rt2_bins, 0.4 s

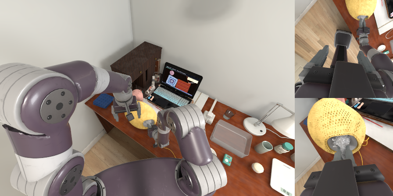R 462 -109 116, 79 20 -58, 15 -98 -14, 15. L 350 25 482, 0 0 -100, 0 -100 0, 94. Camera 18 -13 1024, 62 -10 -78, -17 -99 0

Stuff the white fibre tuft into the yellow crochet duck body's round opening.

0 157 134 116 128 128 128 217 128 128 128 128 128 128 0
